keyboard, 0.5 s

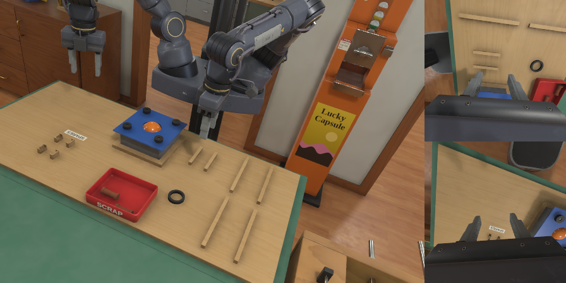R -301 470 904, 0 100 0, 100 0 4, 59. L 78 487 715, 0 100 0, -34 0 -94, 51. Base. Camera 634, 11 59 80, 98 -18 0

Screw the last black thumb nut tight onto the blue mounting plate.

L> d66 r14 s3 q50 z9
